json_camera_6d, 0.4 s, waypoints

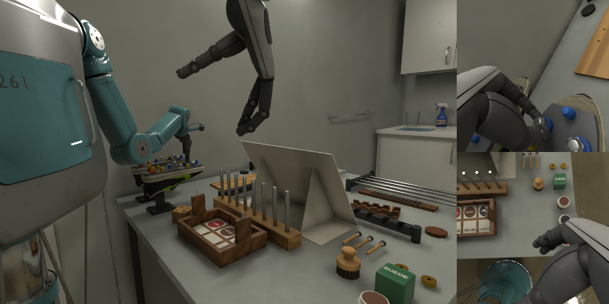R -19 -79 385, -66 61 44, 74 63 22, 96, tips 15 -12 123, 21 106 124, 4 106 125. L -178 31 1134, 4 98 18, 12 18 -98, 3, tips 15 -34 124, 16 -59 125, 6 -44 70. Base. Camera 416, -4 -98 -18
{"right": {"position": [-0.019, -0.079, 0.385], "rotation": [0.142, -0.471, 0.871, 0.741, 0.634, 0.222], "gripper": 0.096, "thumb": [0.015, -0.012, 0.123], "index": [0.021, 0.106, 0.124], "middle": [0.004, 0.106, 0.125]}, "left": {"position": [-0.178, 0.031, 1.134], "rotation": [0.992, -0.060, 0.110, 0.119, 0.176, -0.977], "gripper": 0.003, "thumb": [0.015, -0.034, 0.124], "index": [0.016, -0.059, 0.125], "middle": [0.006, -0.044, 0.070]}, "base": [0.000, 0.000, 0.000]}

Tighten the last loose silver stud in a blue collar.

{"right": {"position": [-0.020, -0.079, 0.386], "rotation": [0.142, -0.471, 0.871, 0.742, 0.633, 0.221], "gripper": 0.096, "thumb": [0.015, -0.012, 0.123], "index": [0.021, 0.106, 0.124], "middle": [0.004, 0.106, 0.125]}, "left": {"position": [-0.178, 0.029, 1.137], "rotation": [0.745, 0.089, -0.661, -0.665, 0.165, -0.728], "gripper": 0.000, "thumb": [0.018, -0.053, 0.117], "index": [0.019, -0.041, 0.117], "middle": [0.007, -0.044, 0.066]}, "base": [0.000, 0.000, 0.000]}
